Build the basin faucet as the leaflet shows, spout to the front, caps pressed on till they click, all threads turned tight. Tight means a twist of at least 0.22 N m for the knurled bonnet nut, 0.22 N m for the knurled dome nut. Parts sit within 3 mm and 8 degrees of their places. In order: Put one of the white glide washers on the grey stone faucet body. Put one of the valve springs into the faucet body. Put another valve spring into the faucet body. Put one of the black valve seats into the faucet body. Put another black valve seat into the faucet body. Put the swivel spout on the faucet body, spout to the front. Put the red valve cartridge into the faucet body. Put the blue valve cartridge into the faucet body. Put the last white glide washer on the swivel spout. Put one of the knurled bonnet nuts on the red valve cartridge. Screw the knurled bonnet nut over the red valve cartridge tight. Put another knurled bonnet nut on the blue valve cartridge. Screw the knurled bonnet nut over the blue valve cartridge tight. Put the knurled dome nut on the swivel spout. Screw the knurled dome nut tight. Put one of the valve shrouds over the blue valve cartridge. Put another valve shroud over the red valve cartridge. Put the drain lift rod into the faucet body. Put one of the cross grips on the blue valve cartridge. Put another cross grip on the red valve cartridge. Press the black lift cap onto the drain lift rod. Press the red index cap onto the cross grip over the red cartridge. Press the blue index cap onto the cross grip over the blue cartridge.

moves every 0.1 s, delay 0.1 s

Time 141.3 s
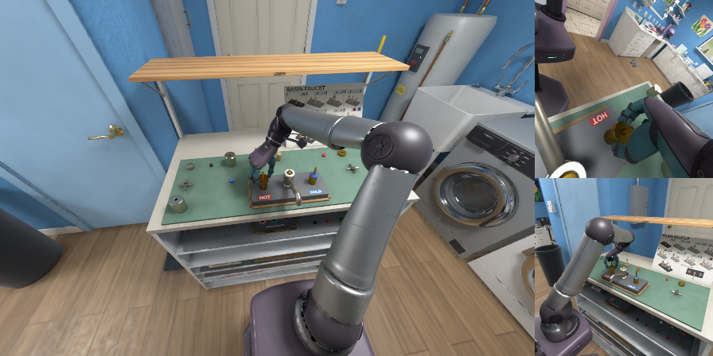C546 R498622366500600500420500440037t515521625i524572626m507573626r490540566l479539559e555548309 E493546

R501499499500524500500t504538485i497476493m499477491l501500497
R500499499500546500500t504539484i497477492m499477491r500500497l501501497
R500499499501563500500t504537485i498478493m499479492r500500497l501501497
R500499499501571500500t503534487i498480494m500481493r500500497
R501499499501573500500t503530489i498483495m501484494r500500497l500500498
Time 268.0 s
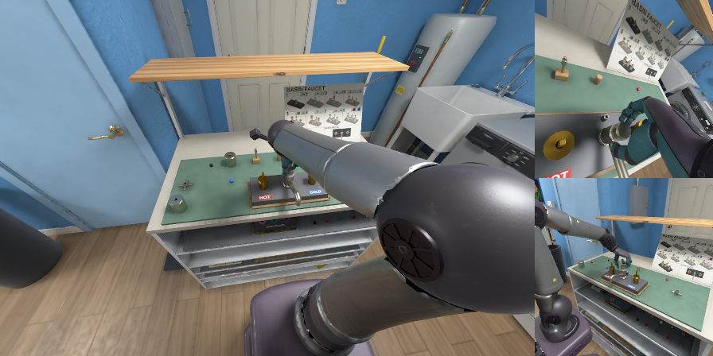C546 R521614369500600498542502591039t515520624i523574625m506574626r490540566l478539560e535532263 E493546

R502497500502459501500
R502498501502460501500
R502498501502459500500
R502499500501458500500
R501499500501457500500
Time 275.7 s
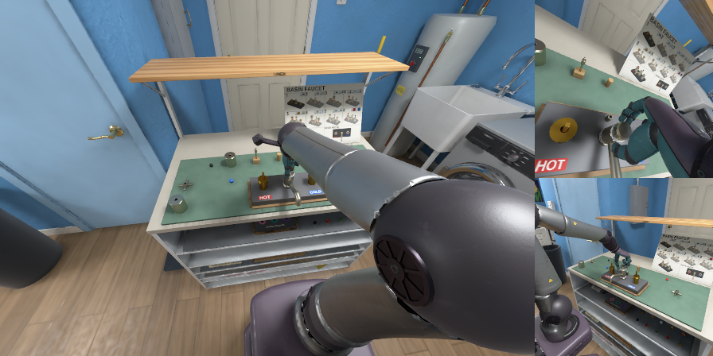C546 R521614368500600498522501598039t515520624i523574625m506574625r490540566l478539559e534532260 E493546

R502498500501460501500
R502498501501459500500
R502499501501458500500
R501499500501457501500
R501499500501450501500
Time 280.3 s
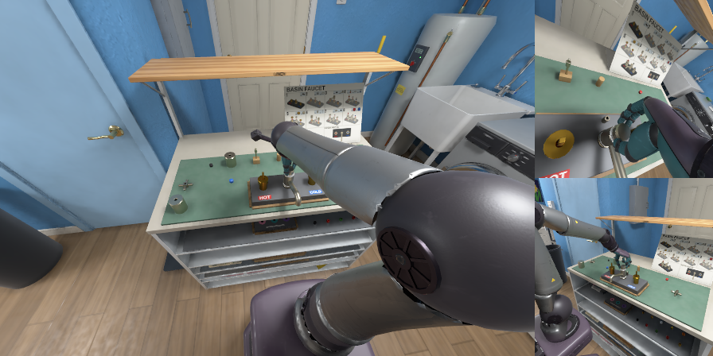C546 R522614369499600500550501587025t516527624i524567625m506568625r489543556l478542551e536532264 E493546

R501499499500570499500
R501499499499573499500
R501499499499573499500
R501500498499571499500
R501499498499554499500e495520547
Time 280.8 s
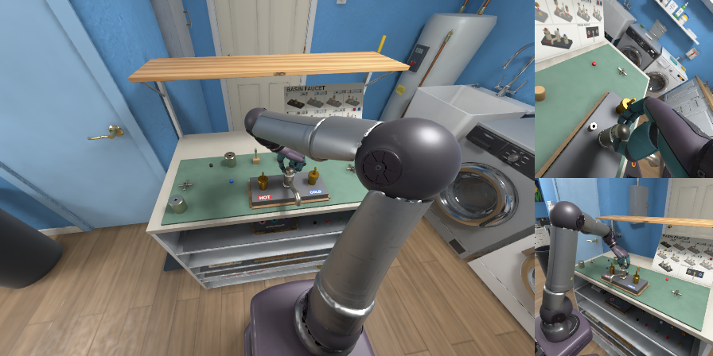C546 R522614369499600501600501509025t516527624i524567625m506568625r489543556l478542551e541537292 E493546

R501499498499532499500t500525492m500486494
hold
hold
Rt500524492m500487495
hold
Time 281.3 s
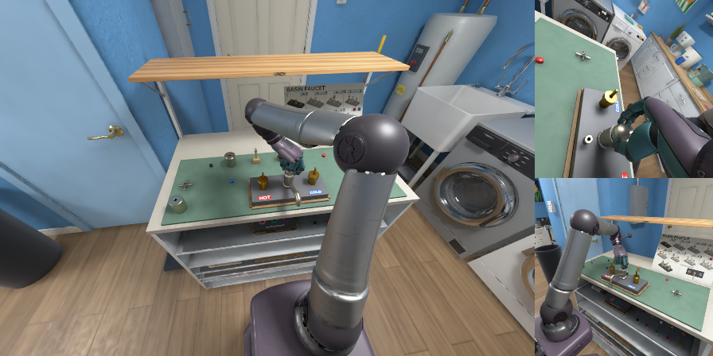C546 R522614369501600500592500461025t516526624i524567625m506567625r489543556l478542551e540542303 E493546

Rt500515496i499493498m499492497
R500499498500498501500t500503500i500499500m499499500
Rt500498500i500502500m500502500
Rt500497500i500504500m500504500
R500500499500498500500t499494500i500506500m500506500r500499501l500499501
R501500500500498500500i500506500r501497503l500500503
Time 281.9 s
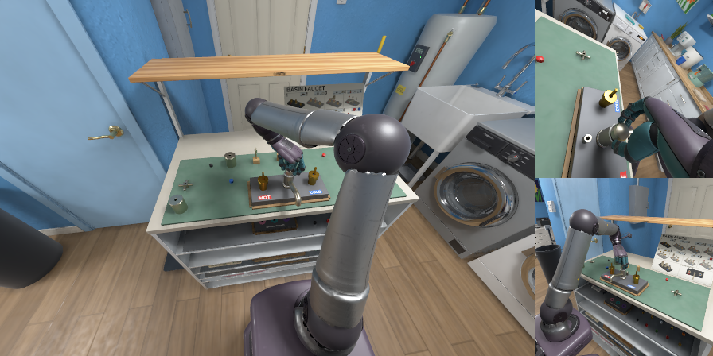C546 R522614369500600500593500462032t517523625i524570626m506570625r489543556l478542551e540542303 E493546

R501500500500489500500t499497500i500503500r500498506l500499504
R501500500500469500500
R500499499501448500500t499501500r500500503l501498505
R500498498501434500500r500500502l501498503e507478441
R500498498501428500500r500500502l501499503
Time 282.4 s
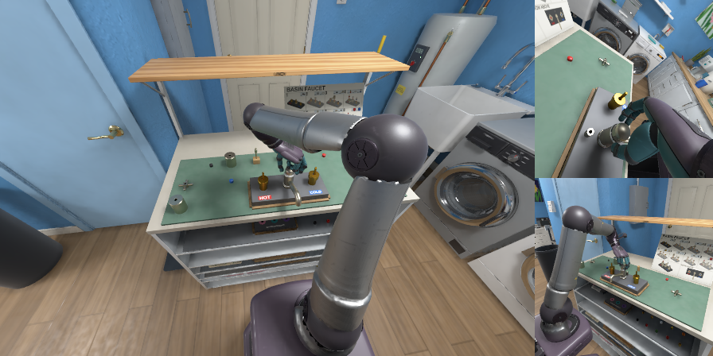C546 R522614369499600500600501498040t515519625i524574626m506574626r490540562l478540557e541539298 E493546

R500499498500426500500r500500502
R500499498501429499500r500500502
R500499498501437499500r500500502l500500501
R501499498501445500500
R501499499501451500500
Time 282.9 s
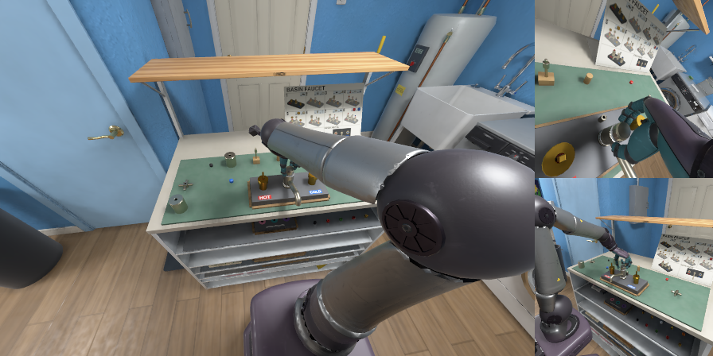C546 R521614369500600498557501582039t515520625i524574626m506574626r490540565l478539559e538532269 E493546

R502498500502455501500
R502498500502458501500
R503497500502460501500
R502498500502460500500
R502498501502460500500
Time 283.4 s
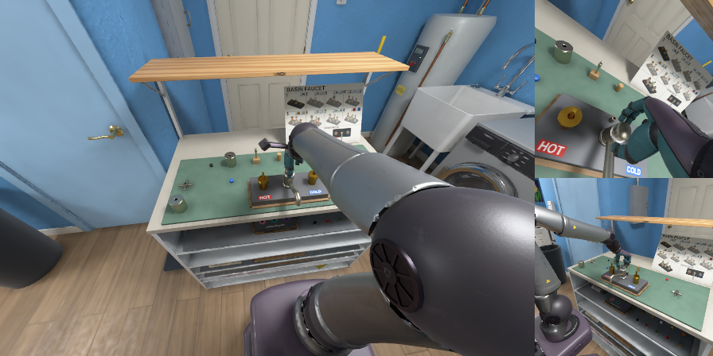C546 R522614368500600499498501600039t515520625i524574626m506574626r490540566l478539560e533532259 E493546

R501499501501459500500
R501499500501457501500
R501499500501449501500
R501499500501440501500
R502499500501432501500
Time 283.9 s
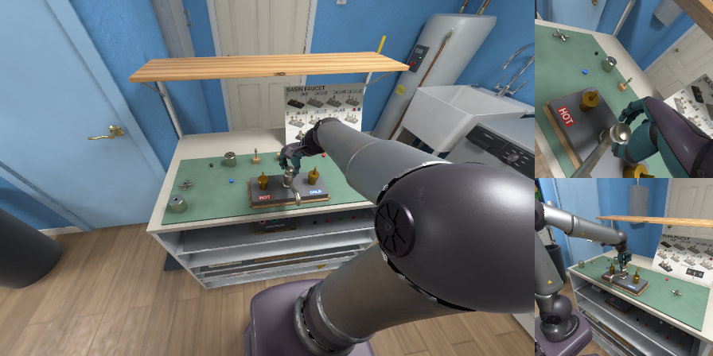C546 R522614368501600500440501580039t515520625i524574626m506574626r490540566l478539560e536532265 E493546

R502499500500429501500
R502500499500427501500
R502500499500426500500
R502500499500426500500
R502500500499429500500
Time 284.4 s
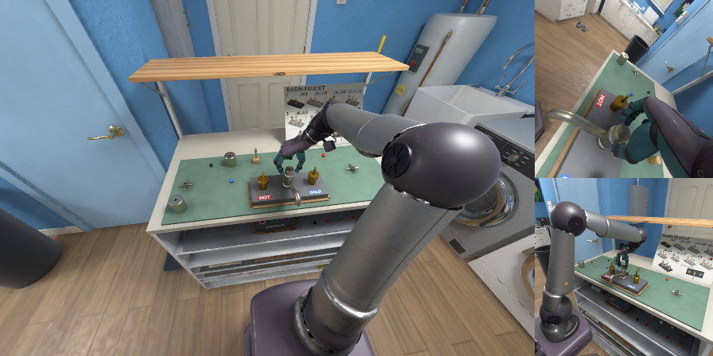C546 R522614368500600501400500491039t515520625i524574626m506574626r490540566l478539560e549536287 E493546

R502500500499448500500
R502500500499470500500
hold
hold
hold
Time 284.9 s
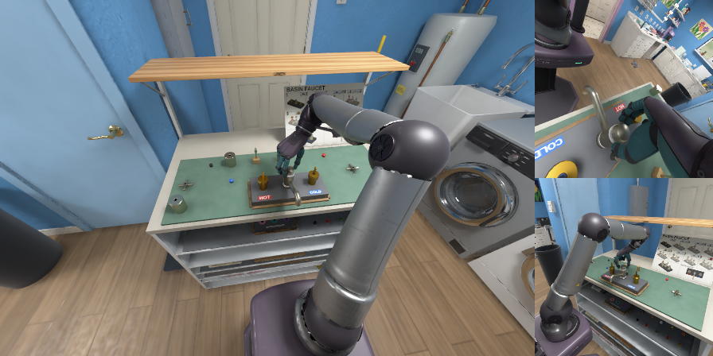C546 R522614369499600500421499439039t515520625i524574626m506574626r490540566l478539560e555544303 E493546

hold
hold
Rt500506500i500495500m500495500
R500499499500501499500i500494500m500494500
Rt500506500i500494500m500494500
R500499498500502500500t500501500i500494500m500494500
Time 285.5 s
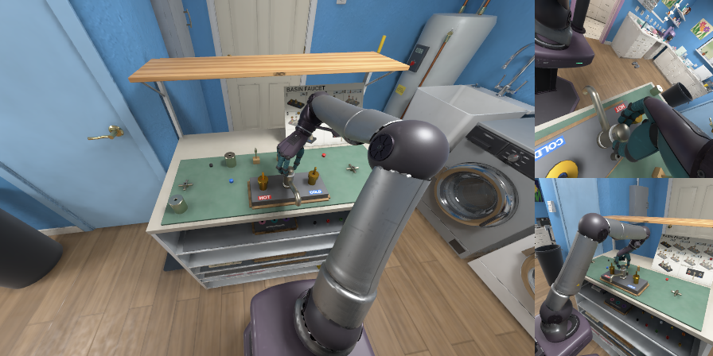C546 R522614369500600500421500439030t515524625i524569626m506570626r490540566l478539560e555544303 E493546

Rt500509498i499496499m500496498
R500500499500506500500t502526491i498489496m500489495r500501498l501500498
R500500499500524500500t504539483i498484494m499483492r500500497
R500499498500546500500t504536485m499484493r500500497l501501497
R499499498501563500500i498484495m499483493r500500497
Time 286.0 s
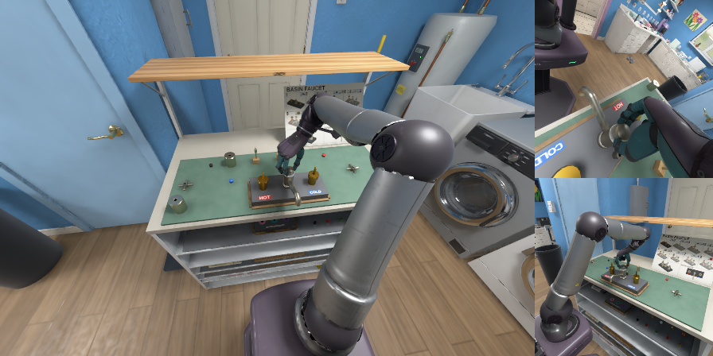C546 R522614368500600500413500452025t515527624i524566625m506568625r490540563l479539558e554543302 E493546

R499499498500570500500r500500497l501500498
R499499499500573500500t503531488i497486496m500484494r500500497l500500498
R499499499500573501500t503528490i497488497m500486495l500500498
R499499499501572500500t502526491i498489497m500488495r500501497l500500498
R500499499501569500500t502522493i498490497m500489496l500501498
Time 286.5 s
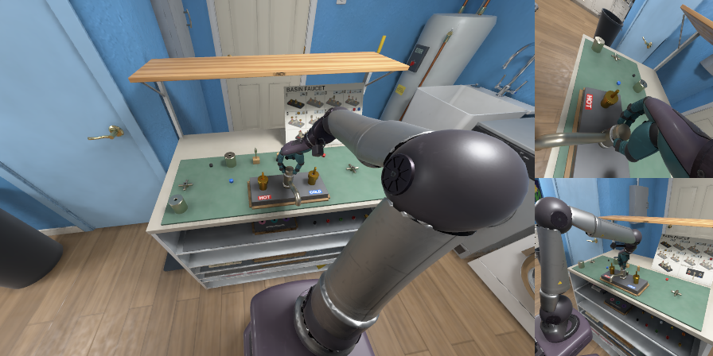C546 R522614368500600499411501546025t515527624i524566625m506568625r490540559l479540554e545534279 E493546

R500499499501561500500t502521493i499491497r500501498l500501498
R501499500501552500500t502519494m500489496r500501498l500501498
R501499500501545500500t503520494
R500499499501542499500t503523492i498488497m500486495r500501499l500501499
R500499499501540499500t503526491i497487496m499485494r499502499
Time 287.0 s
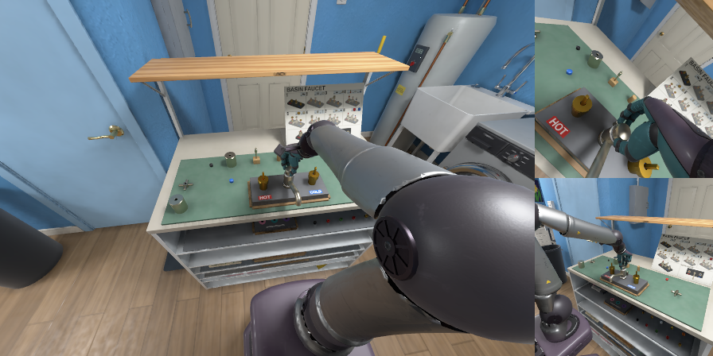C546 R522614369499600499472501596025t515527624i525567625m506569625r490542556l478541551e535532261 E493546

R500499499500540499500t503527490i497486496m499484494
R501499499500539500500t503528490
R501499499500541500500i498485496
R501499499500544499500
R501499500500547499500t502526490
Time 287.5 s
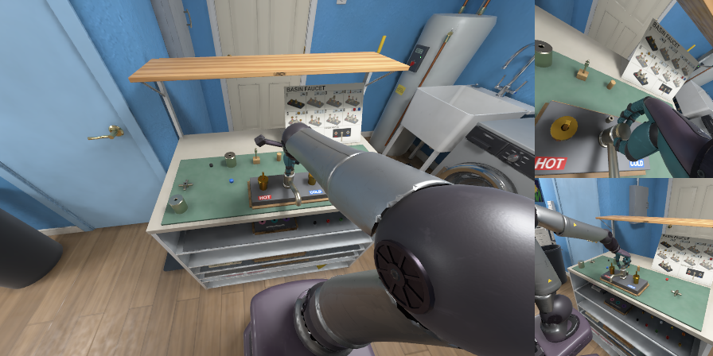C546 R522614369499600500528501596024t516528624i524567625m505569625r490543556l478542551e534532259 E493546

R502499500500553499500t502525491i497486495
R502499500500561499500t502524492i497486496m500485495e521506563
R502499500500568499500t502523492i497487496
R502499499499572499500m500486495
R502499499499573499500t501522492i498488496
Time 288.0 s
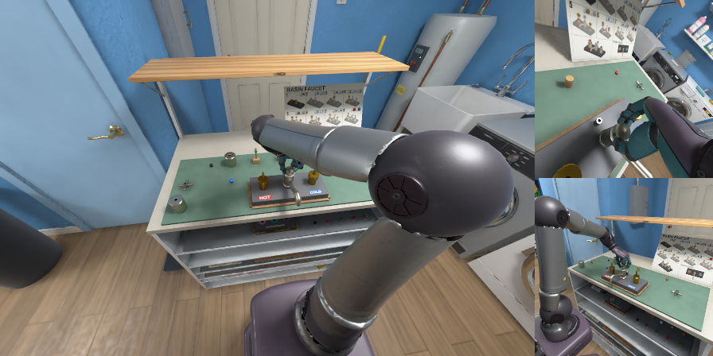C546 R522614369498600501589501545025t516528624i524567625m506568625r490543556l478542551e540533277 E493546

R502499498499573499500t500522493e496526570
R502499498499561499500m500488496
R501499498499538499500t500523492m500488495
Rt500524492
hold
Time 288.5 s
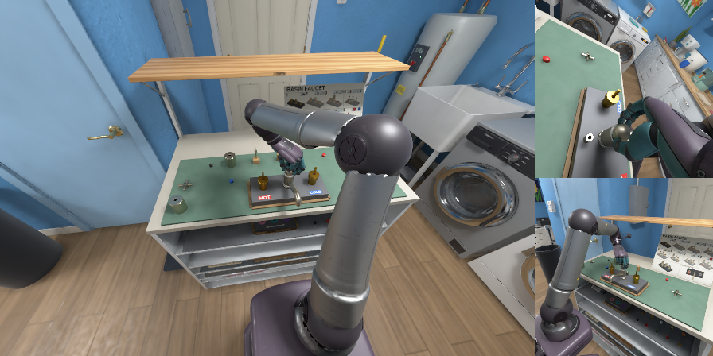C546 R522614369500600501593500464025t516527624i524566625m506568625r490543556l478542551e540541302 E493546

Rt501526491i498488497m500487495
R500499498500500500500t501527491i498487497
hold
Rt500526491i497487496
Rt500520494i498491497m500490496
Rt500507498i499497499m500497499
Rt500499500i500501500m500501500
R501499498500498501500t500497500i500503500m500503500
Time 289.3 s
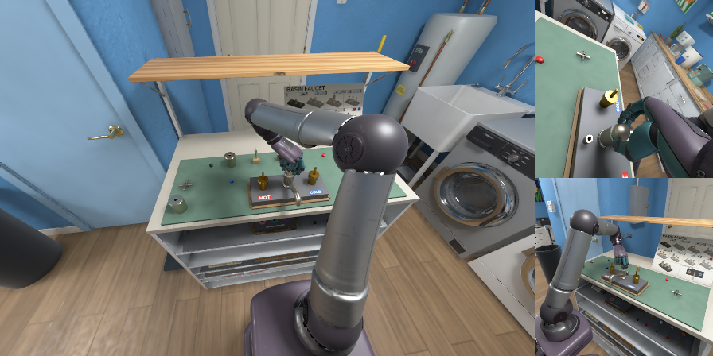C546 R522614369500600500592500462027t516526624i525567625m507569625r490543556l478542551e539542304 E493546

Rt500495500i500505500m500505500
R501499499500497500500t499494500i500506500m500506500r500498504l501498503
R501500499500494500500i499504500m500503500r500499504l500499503
R501500499500475500500t499498500r500498507l501498505
R500500499500454500500r500500504l500499503
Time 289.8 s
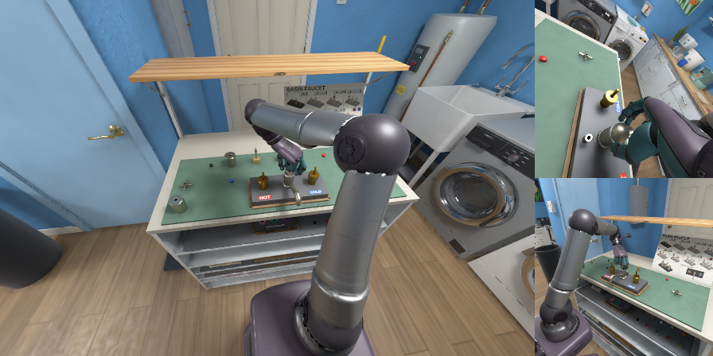C546 R522614369500600500594500466040t516519624i524574625m507575625r490542559l478541554e540542303 E493546

R500498499501437500500r500500503
R500498498501430500500r500500502l500500502e505478433
R500499498500427500500r500500502
R500499498500428499500r500500502l501500502
R500499498501434499500
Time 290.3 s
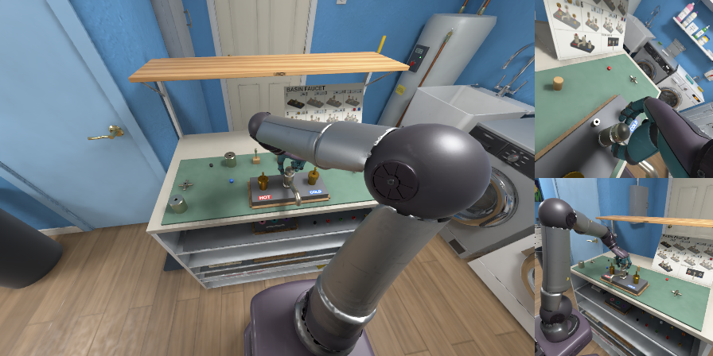C546 R522614369499600499586501551040t515519624i524574625m507575625r490541564l478539558e541534283 E493546

R500499498501442500500r500499501l501500501
R501499498502449500500
R501498499502454501500r500499501
R502498500502457501500
R502497501502460501500
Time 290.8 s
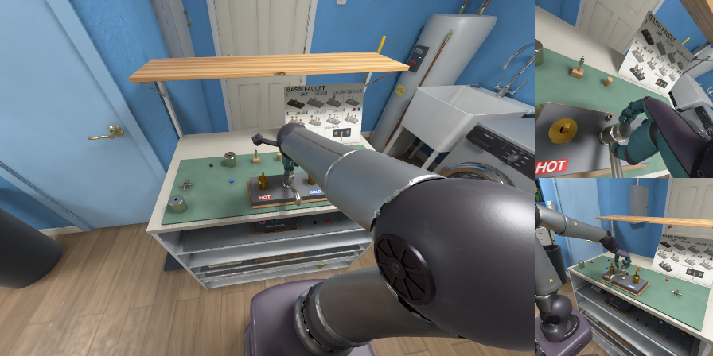C546 R521614368500600498524502597040t515519624i524574625m507575625r490540566l479539559e534532261 E493546

R502498501502460500500m500499500
R502498501502460500500
R502499500501459500500
R501499500501458501500
R501499500501451501500
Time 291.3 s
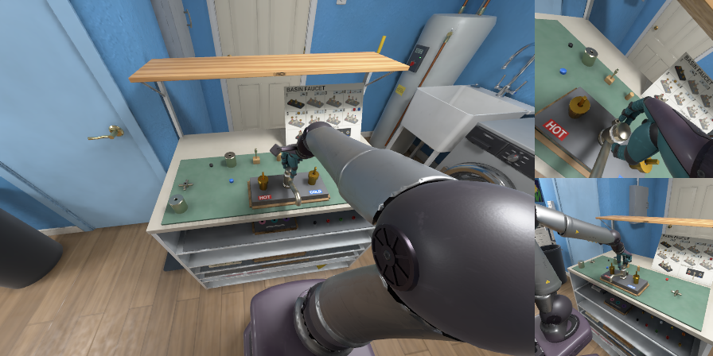C546 R522614368501600499468501595040t515519624i524574625m507574625r490540566l479539559e534532260 E493546

R501499500501443501500
R502499500501435501500
R501499500500430501500e540511558
R502499500500427501500
R502500499500426500500
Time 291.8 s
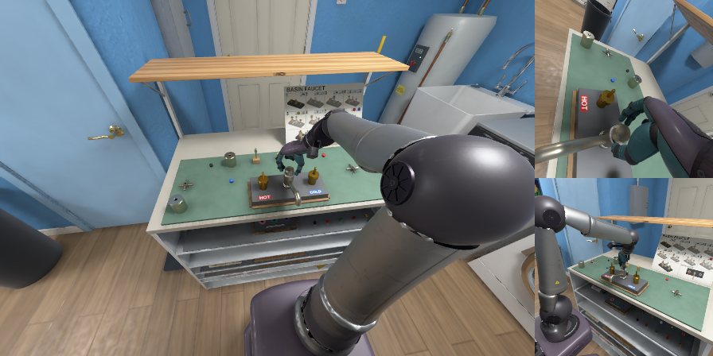C546 R522614369500600500408500539040t515519624i524574625m507574625r490540566l479539559e543533276 E493546

R503500499500426500500
R502500499500427500500
R502500500499441500500
R502500500499464500500
R502499499499484499500
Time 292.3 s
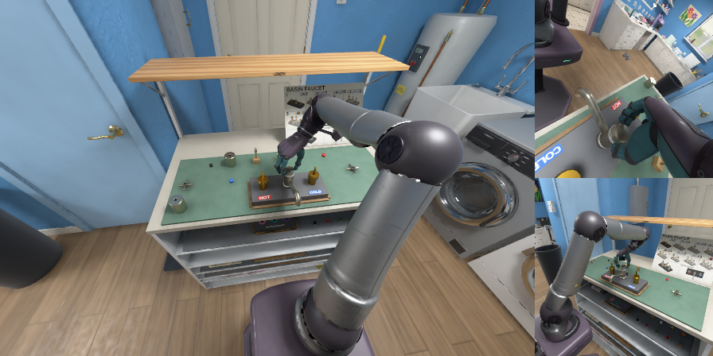C546 R522614368499600501416500446040t515519624i524574625m507574625r490540566l479539559e556543300 E493546

hold
hold
R500500499
hold
Rt500501500i500499500m500499500
Rt500510500i500490500m500495500
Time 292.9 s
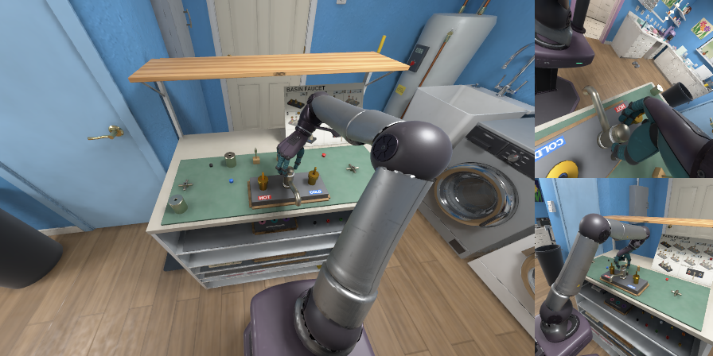C546 R522614368500600500421500439040t515519624i524574625m507574625r490540566l479539559e556545304 E493546

hold
R500500499500501500500t500505500i500495500m500495500
Rt500498500m500495500
R500500499500502500500t500510497i499494498m500496498r500500499
R500500499500502500500t502527491i498486496m499490496r500500497l500500498
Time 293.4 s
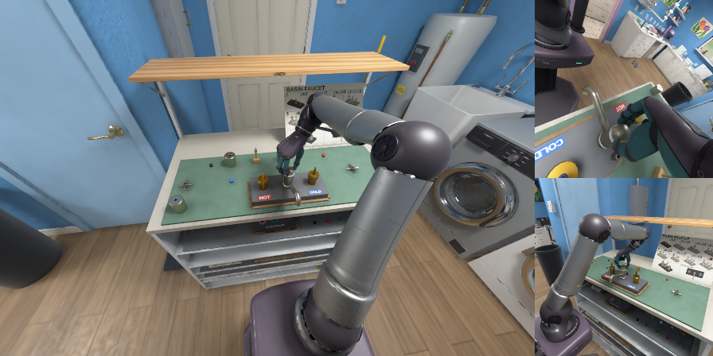C546 R522614368500600500420500440029t515523625i524567626m507568626r490540566l479539559e556545304 E493546

R501499499500516500500t503531489i498485495m499489495
R500499499500537500500t503529491i498486496r500500497l501500497
R499499499501557500500t503529490i498485495m500488495r500500497
R499499499501569500500l501501498
R499499499501572500500t502527491i498486496r500500497l500500498
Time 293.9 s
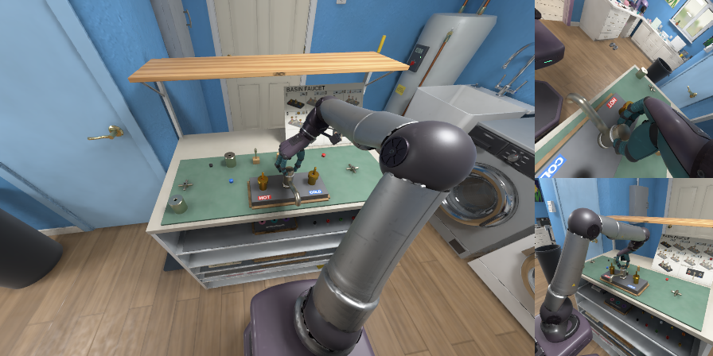C546 R522614368501600500402500478025t515527624i524566625m506568625r490540562l479539556e554541296 E493546

R500499499500573501500t503528490l500500498
R500499499501572501500t503529489i498486495r500501497l500500498
R500499499501570500500t504528490i498487496m499488496r500501497l500501498
R500499499501564500500t503525491i498488496m499489496l500501498
R501499500501555500500t504524492r500501498
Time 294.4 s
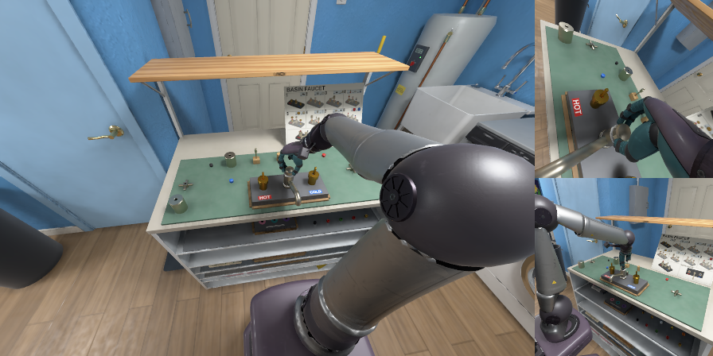C546 R522614368500600499430501572025t514527624i525565625m507568625r490541558l478540553e540532271 E493546

R501499500501547500500t504523493i497488497l500501499
R501499500501543499500t504522493r500502499
R501499499500541499500
R501499499500540500500
R501500499500539500500
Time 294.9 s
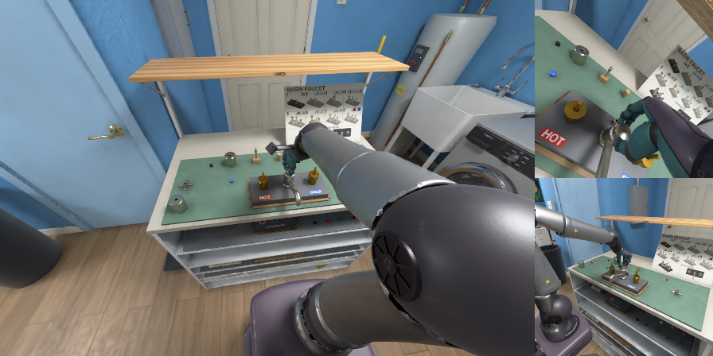C546 R522614369499600500490500600025t516528624i524567626m506569625r490542556l478542551e533532259 E493546

R501500499500540499500
R501500499500543499500
R501499499499546499500
R502499500500550499500t502521493i498485495
R502499500499557499500
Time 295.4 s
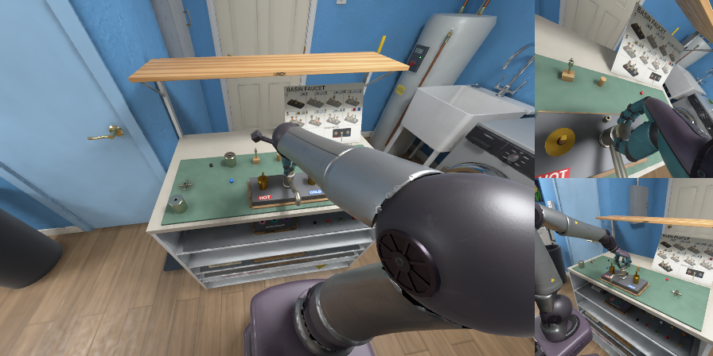C546 R521614369498600500548501588025t516528624i524567626m506569625r490543556l478542551e535532262 E493546

R502499500500565499500e521510572
R502499499499571499500
R502499499499573499500
R502499498498573499500t502523493
R502499498498568499500
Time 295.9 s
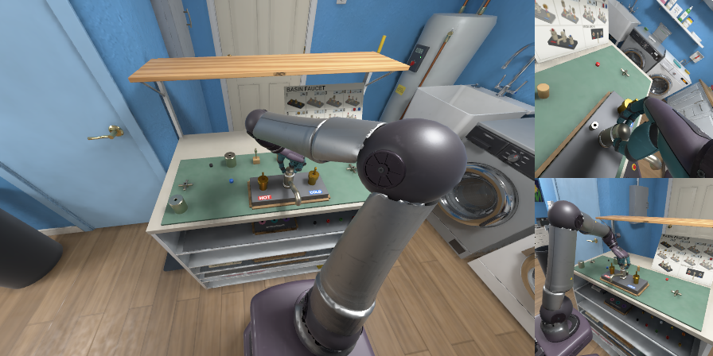C546 R522614369498600501599501514025t516527624i525566625m506568625r490543556l478542551e541536288 E493546

R501499498499548499500
hold
hold
R500499497499502500500
hold
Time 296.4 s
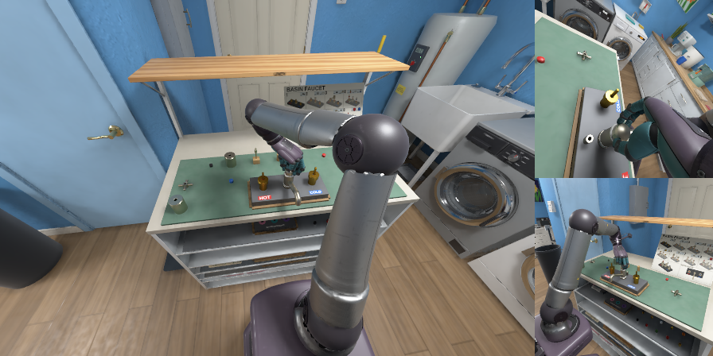C546 R522614369500600501592500462025t516527624i525566625m506568625r490543556l478542551e539542303 E493546

hold
R500499498t500522493i497488497m500491497
Rt500511498i498494499m500496499
R500499498500498500500t500499500i500500499m500501500
Rt500498500i500502500m500502500
Rt500496500i500504500m500504500
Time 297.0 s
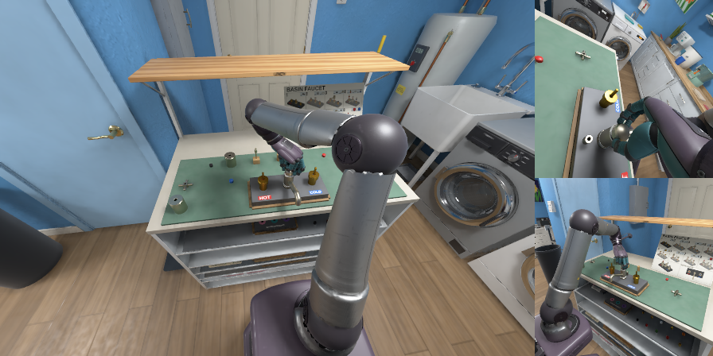C546 R522614369500600500592500462028t517525625i525567625m506569625r490543556l478542551e539542303 E493546

R500500499500498501500t499494500i500507500m500506500r500499502l500499501
R501500500500494501500t498495500i499506500m500503500r500499504l501497503e504499498
R501500500501475501500t498498500i499503500r500497505l501498505
R501499499501453500500r500499506l500499503
R500499498501437500500l500500502e507479446
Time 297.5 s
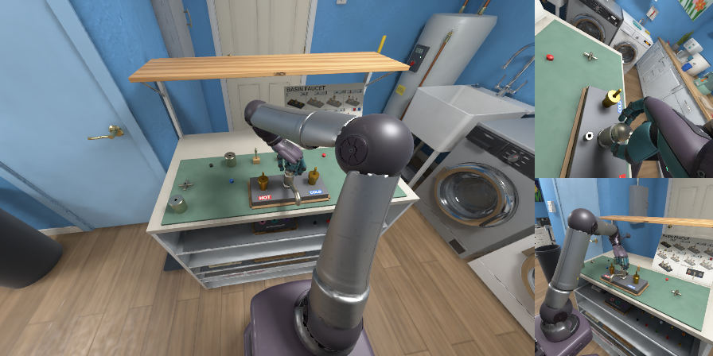C546 R522615369499600500597501476040t516519625i524574626m507573625r490540561l479539555e540541302 E493546

R500498498501430499500m500501500r500501503l500500502
R500499498500427499500r500500502
R500499498500427499500r500500502
R500499498501434499500l500500502
R501499498501442500500
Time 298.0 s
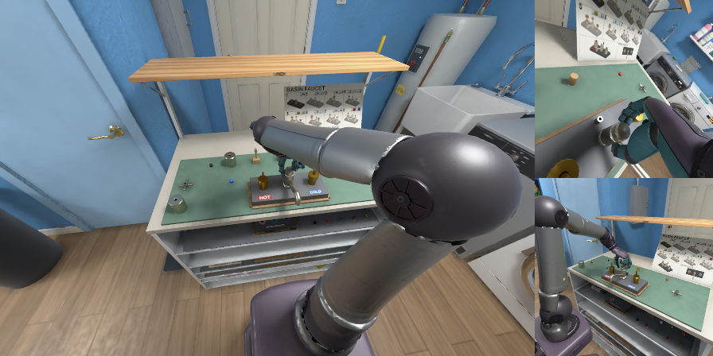C546 R522614369499600499574501568039t515519625i524574626m507574625r490540565l478539558e540533277 E493546

R501499499502449500500
R502498499502454501500
R502498500502457501500
R502497500502460501500
R502498501502460500500
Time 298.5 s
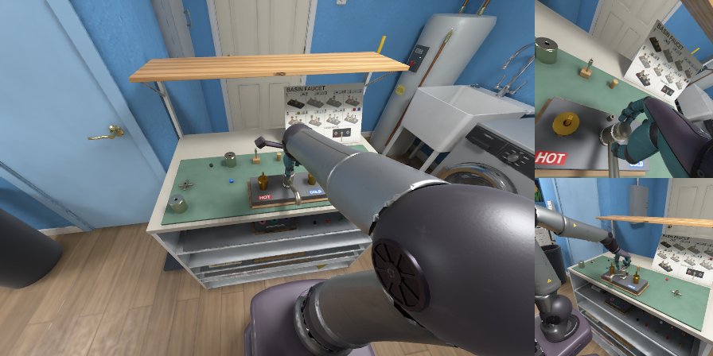C546 R522615368500600498512502599040t515519625i524574626m506575625r490541566l478539559e533532259 E493546

R502498501501460500500
R502499501501459500500
R501498501501458501500
R501499500501452501500
R501499500501443501500
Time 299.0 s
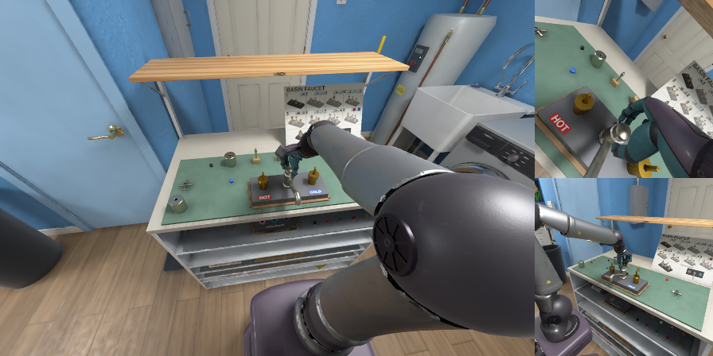C546 R522614368500600499457501590040t515519625i524574626m506575625r490541566l478539559e535532262 E493546

R501499500501435501500e534506549
R502499500501429501500
R502499499500427501500
R503500499500426501500
R502500499500427500500
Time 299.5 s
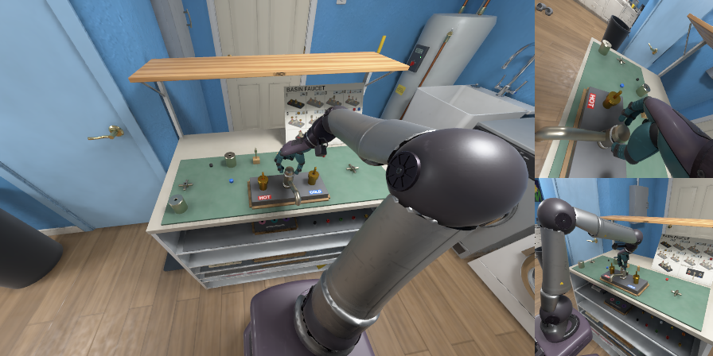C546 R522614368500600501402500518040t515519625i524574626m507575625r490541566l478539559e547534281 E493546

R502500500500427500500
R502500500499441500500
R502500500499463499500
R502500499499484499500
hold
